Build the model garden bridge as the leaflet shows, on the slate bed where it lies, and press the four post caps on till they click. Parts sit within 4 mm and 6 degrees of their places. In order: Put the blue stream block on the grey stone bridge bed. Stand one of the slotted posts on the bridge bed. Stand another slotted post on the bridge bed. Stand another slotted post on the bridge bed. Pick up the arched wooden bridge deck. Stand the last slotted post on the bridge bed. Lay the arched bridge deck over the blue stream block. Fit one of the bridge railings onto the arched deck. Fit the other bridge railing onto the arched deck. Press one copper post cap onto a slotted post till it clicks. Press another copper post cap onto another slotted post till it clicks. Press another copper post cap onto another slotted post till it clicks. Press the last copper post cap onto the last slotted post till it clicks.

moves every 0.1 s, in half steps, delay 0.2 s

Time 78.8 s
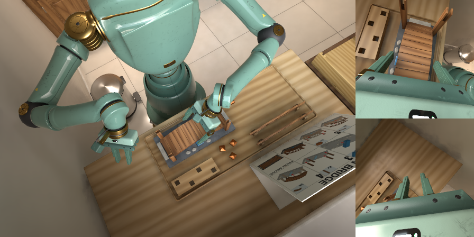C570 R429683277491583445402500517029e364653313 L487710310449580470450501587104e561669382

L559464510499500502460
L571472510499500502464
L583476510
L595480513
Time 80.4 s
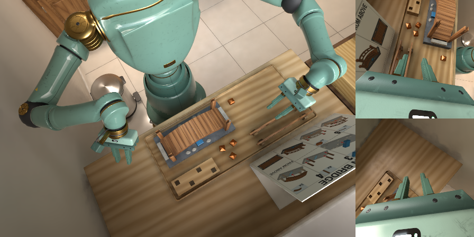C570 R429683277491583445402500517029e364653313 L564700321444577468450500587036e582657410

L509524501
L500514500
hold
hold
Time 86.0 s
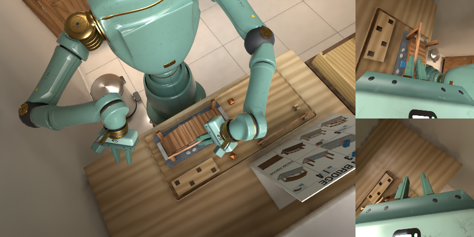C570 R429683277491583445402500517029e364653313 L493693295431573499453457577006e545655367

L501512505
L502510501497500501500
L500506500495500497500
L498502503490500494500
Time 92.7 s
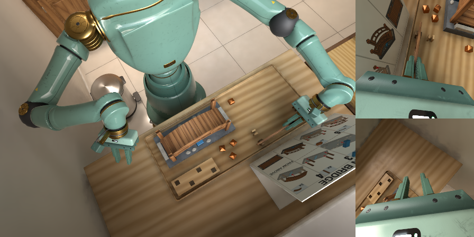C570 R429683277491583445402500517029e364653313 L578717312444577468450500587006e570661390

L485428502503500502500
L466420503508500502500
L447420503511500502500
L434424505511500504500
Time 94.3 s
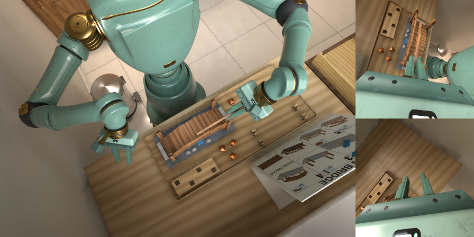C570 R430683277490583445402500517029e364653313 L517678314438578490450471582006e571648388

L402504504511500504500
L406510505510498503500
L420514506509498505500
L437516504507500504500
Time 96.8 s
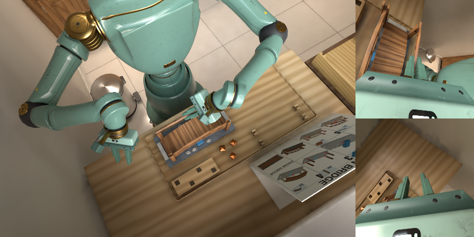C570 R430683277491583445402500517029e364653313 L482695320429570496454457578006e561666381

L499504502490500497500
L498502503485500493500
L497500505479500488500
L497502505474500485500
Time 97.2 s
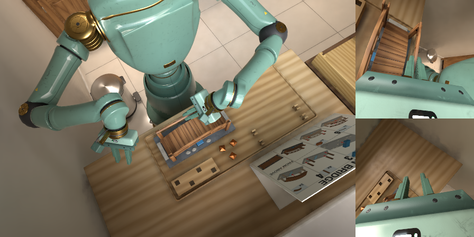C570 R429683277491583445402500517029e364653313 L482697320429570494454460580006e562667382

L497502505472500485500
L499500506472500485500
L497498505475500487500
L497500505481500489500
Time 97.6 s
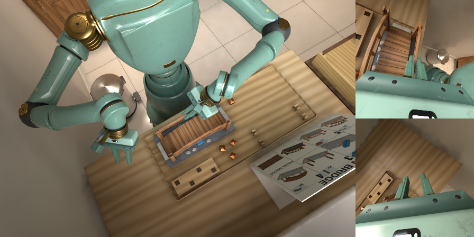C570 R429683277491583445402500517029e364653313 L481698321437575481451481585006e564665384

L498504503488500493500
L499508502493500496500
L499516502
L499518502
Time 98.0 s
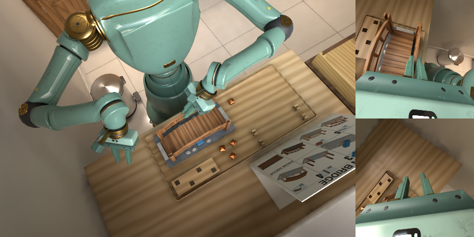C570 R429683277491583445402500517029e364653313 L481698322444577469450498587006e566664385

L499512502
hold
hold
L502498501500500500516
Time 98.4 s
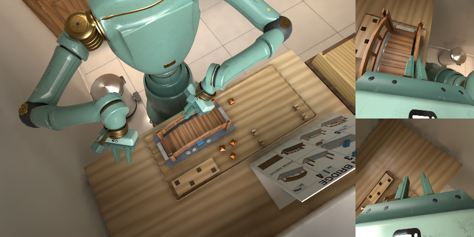C570 R429683277491583445402500517029e364653313 L480701322444577469450499587006e566666386

hold
L500498500
hold
hold
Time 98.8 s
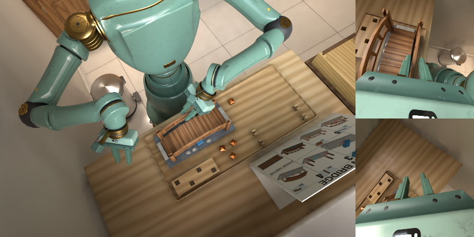C570 R429683277491583445402500517029e364653313 L481701322444577469450499587022e566666386

hold
L499494502
L499472502
L505450503500500500518
L532452517
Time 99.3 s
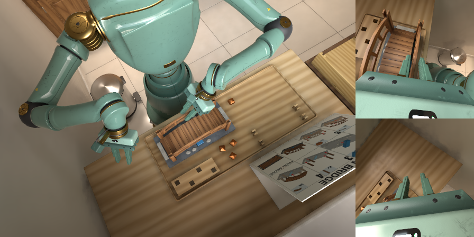C570 R429683277491583445402500517029e364653313 L481700322444577469450499587022e566666386

L562466533501502498500
L584486543502502497500
L593506547502502497500
L597522549502502497500
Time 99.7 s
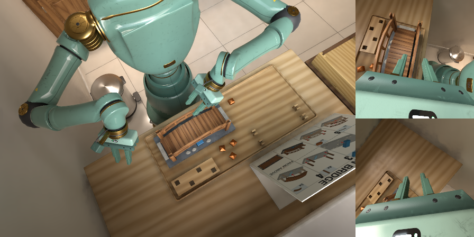C570 R429683277491583445402500517029e364653313 L490691327445577469450500587040e571660390

L594530549503504495500
L591542547503504495500
L584554543503502495500
L575568538503502495500
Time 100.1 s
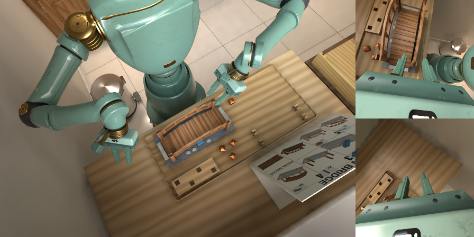C570 R430683277491583445402500517029e364653313 L511696337447579471452500588040e581659409

L563574531
L547572523502502497500
L530564516502502497500
L514546508
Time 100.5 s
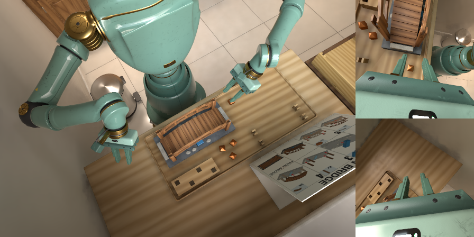C570 R430683277491583445402500517029e364653313 L526711345448581473453500588040e585661425

L504526505
L499514502
hold
L500500500
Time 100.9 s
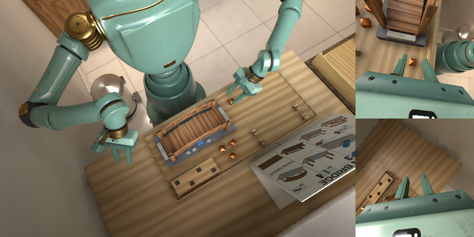C570 R429683277491583445402500517029e364653313 L529720347449582474454500589040e584664427

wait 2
L502516501500500500488
L503532502
L502534501500502500500
L500528500
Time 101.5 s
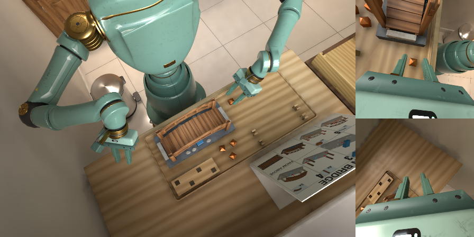C570 R429683277491583445402500517029e364653313 L529722347449582474454500589039e584665427

L499516502
hold
L502500501
L500500500500500500472
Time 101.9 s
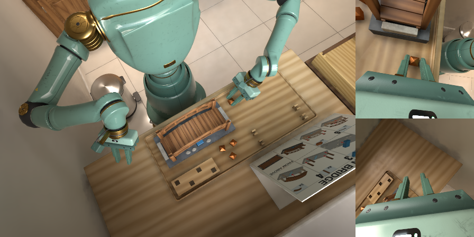C570 R430683277491583445402500517029e364653313 L529728347449582474455500589028e583668427

hold
hold
hold
hold
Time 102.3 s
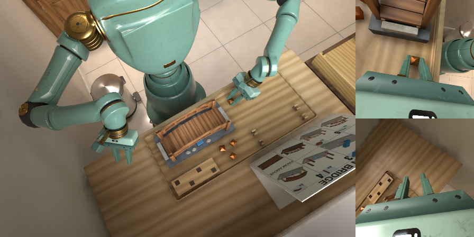C570 R429683277491583445402500517029e364653313 L529728347449582474455500589022e583668427

hold
L500476500
L498450499500498500500
L494430499501498498500
L488418497501498498500
L483410494500496500500
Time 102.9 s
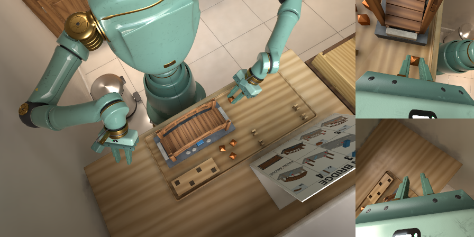C570 R430683277491583445402500517029e364653313 L529721346449582474454500589022e584666427

L475410492
L462418486500498500500
L452432483501498498500
L449456481501498498500
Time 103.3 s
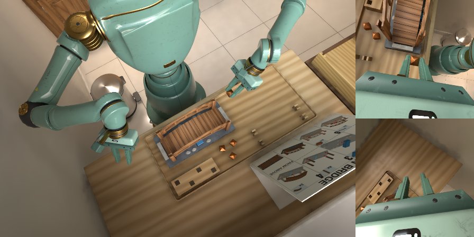C570 R430683277490583445402500517029e364653313 L525702345450582472452500588022e585659425

L452482483500498500500
L470504491
L491516499
L499512502
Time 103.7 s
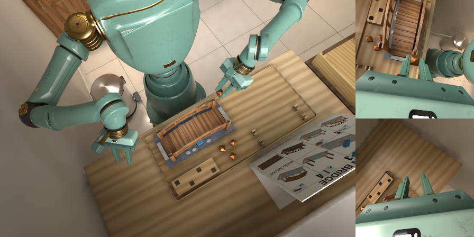C570 R429683277490583445402500517029e364653313 L514694341452583472450500587022e583657414

L500504500
hold
hold
hold
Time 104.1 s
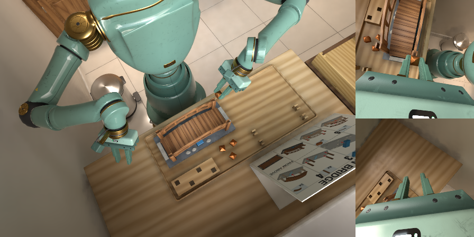C570 R430683277491583445402500517029e364653313 L514696341451583472450500587022e583658414

L490500494e499494490
L478500487
L476500486
L478502489499498502500
L487506495
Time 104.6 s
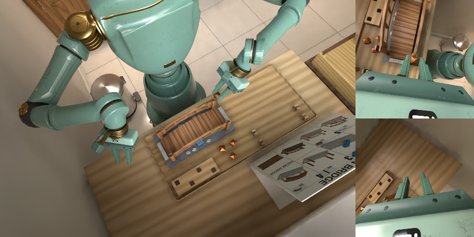C570 R429683277490583445402500517029e364653313 L511697339451583472450500587022e582658411

L496510500
L499512502
L501512503
L502512501
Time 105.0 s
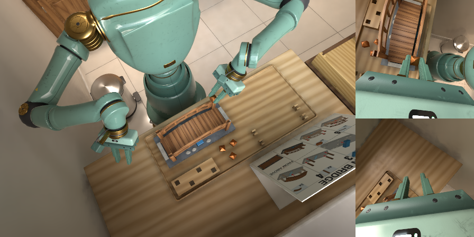C570 R429683277491583445402500517029e364653313 L509698337451582472450500586022e581659409

L500512500
hold
hold
hold
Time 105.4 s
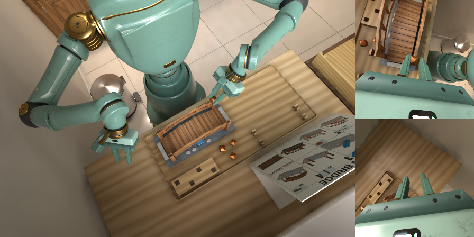C570 R430683277491583445402500517029e364653313 L509701337451582471450500586022e581661409

L502500501501500498515
L502498501501500498506
hold
L499494502
L499472502
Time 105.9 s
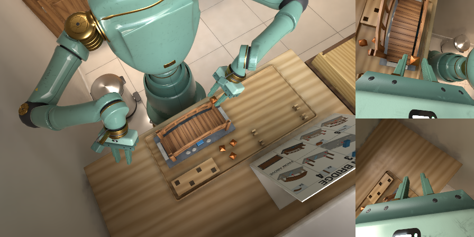C570 R429683277491583445402500517029e364653313 L509701337451583472450500586033e581660409

L501452494499500502512
L511456462498492503500
L523470427498484503500
L531488405497480505500
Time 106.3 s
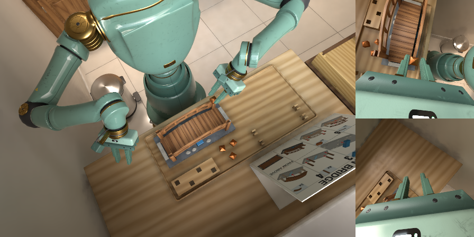C570 R429683277491583445402500517029e364653313 L509695337451582471450500586030e581658408

L534504397494478506500
L537516396494478506500
L536524398494476506500
L534536401492476505500
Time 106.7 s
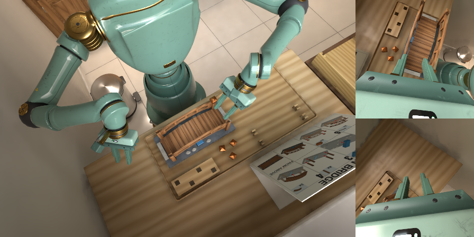C570 R429683277490583445402500517029e364653313 L515692318452580463438499579040e577658400

L533548406491476504500
L529564420492476505500
L523574434492478505500
L515576460493484503500
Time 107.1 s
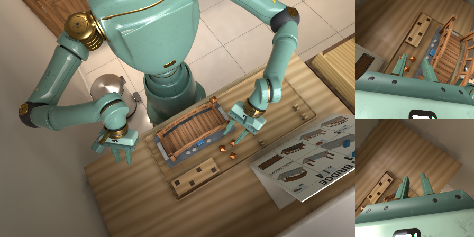C570 R429683277490583445402500517029e364653313 L523700296456576452426499567040e570663390

L507566485
L502550497
L502530501498498499500
L500514500
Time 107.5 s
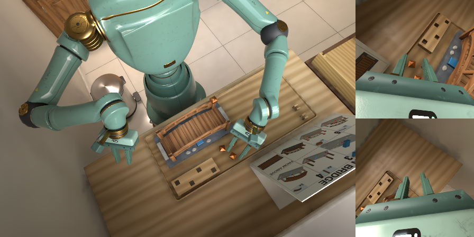C570 R430683277491583445402500517029e364653313 L527716286459573445419499559040e564672387

L499504502
L499500502
hold
hold
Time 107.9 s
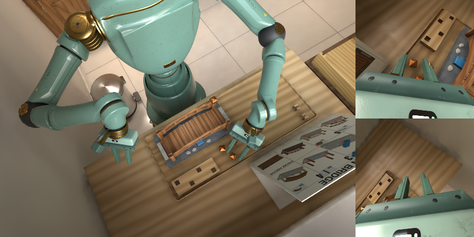C570 R429683277491583445402500517029e364653313 L527720286460573445419500558040e563674387

L499514502500498500488
L498528503500496500500
L499530502500496500500
L501526503
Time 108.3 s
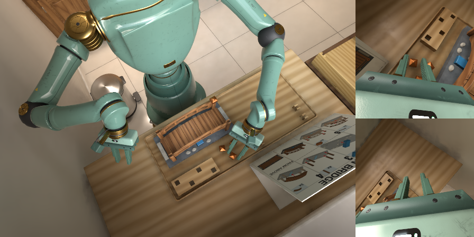C570 R429683277491583445402500517029e364653313 L527723287461573444418500557028e563675388

L501516503
L500506500
L500500500
hold
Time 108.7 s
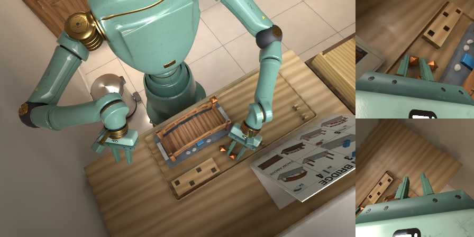C570 R429683277491583445402500517029e364653313 L527727287462573444417500556028e562677388

L501498503500500500472
hold
hold
hold
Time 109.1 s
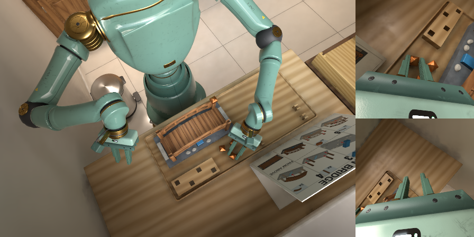C570 R429683277491583445402500517029e364653313 L527727287462573444417500556022e562678388

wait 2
L500476500
L497448501
L490428501500506500500
L480418502500510500500
